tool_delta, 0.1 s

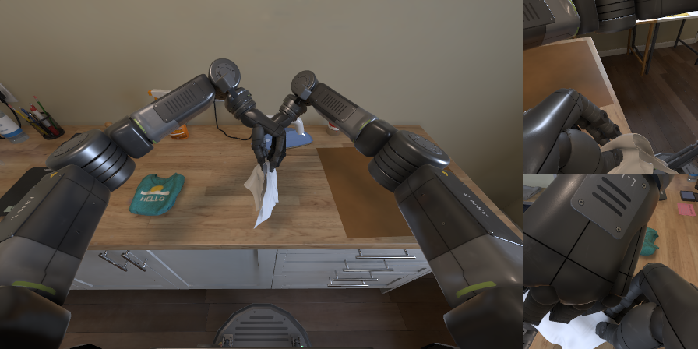R 16 394 409, 0 81 -58, -100 5 8, 0, tips 17 36 125, 17 52 126, 4 49 125, -12 47 122, -28 49 109. L 18 339 332, 0 81 -58, -100 -2 -2, 0, tips 13 -36 124, 23 -51 125, 4 -51 126, -12 -48 122, -28 -49 109. Base. Head 0 48. Camera 1480, 0 74 67, 100 0 0

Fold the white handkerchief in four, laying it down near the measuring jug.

R500500500500500500500t501524490i502485494m500495497r500500500l500501500 L500500500500500500500t504479492i497511495m501508496r501503498l500499500 E499499
